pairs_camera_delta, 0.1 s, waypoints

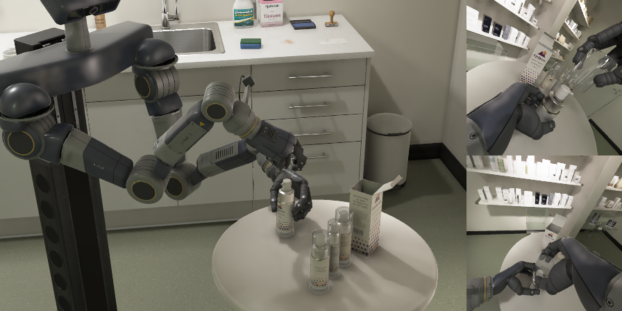R 120 14 1540, 20 59 78, 92 15 -36, 34, tips 15 22 124, 24 69 125, 6 73 125, -10 43 56, -22 42 51. L 127 129 1599, -27 74 -61, -95 -12 29, 35, tips 17 -21 124, 21 -69 125, 4 -71 125, -13 -71 122, -28 -67 109. Camera 1879, -3 -89 -46

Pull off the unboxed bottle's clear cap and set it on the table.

R: position x=-8 y=+10 z=-9 rotation rx=+0.0 ry=+0.1 rz=+0.0 grip=-16 thumb thumb_x=+2 thumb_y=+17 thumb_z=-4 index index_x=-1 index_y=-8 index_z=-2 middle middle_x=+0 middle_y=-9 middle_z=-3 ring ring_x=+0 ring_y=+0 ring_z=+0 little little_x=+1 little_y=-1 little_z=+1 | L: position x=+0 y=-1 z=-1 rotation rx=-0.2 ry=+0.1 rz=+0.2 grip=-15 thumb thumb_x=+0 thumb_y=-4 thumb_z=-1 index index_x=+0 index_y=+2 index_z=-1 middle middle_x=+0 middle_y=+1 middle_z=-1 ring ring_x=+0 ring_y=+0 ring_z=+0 little little_x=+0 little_y=+0 little_z=+0
